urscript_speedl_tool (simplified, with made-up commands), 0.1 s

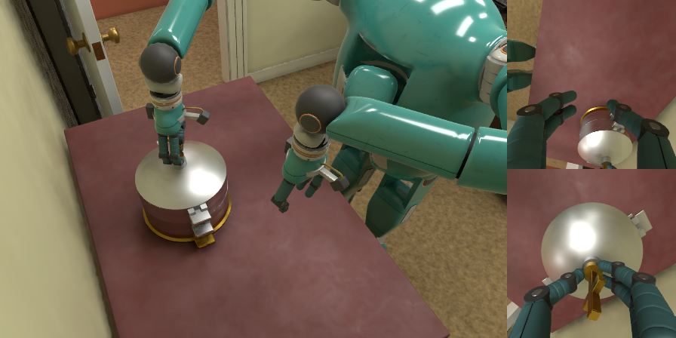R -171 687 646, -1 100 0, -13 0 -99, 17, tips 0 -17 145, 12 17 146, -12 17 146. L 78 640 489, -8 99 8, -71 0 -71, 43, tips 0 31 146, 12 -29 147, -12 -29 147. Base. Camera 1680, 0 75 66, 100 0 0

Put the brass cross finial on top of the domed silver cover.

right: speedl(in_tool([0.002, 0.000, -0.009, 0.00, -0.01, 1.65]), a=5)
right: rq_move(251)
right: set_thumb([0.000, 0.000, 0.000])
right: set_index([0.000, 0.000, 0.000])
right: set_middle([0.000, 0.000, 0.000])
left: speedl(in_tool([0.000, 0.000, 0.000, 0.00, 0.00, 0.00]), a=5)
left: rq_move(168)
left: set_thumb([0.000, 0.000, 0.000])
left: set_index([0.000, 0.000, 0.000])
left: set_middle([0.000, 0.000, 0.000])
set_base([0.000, 0.000, 0.00])
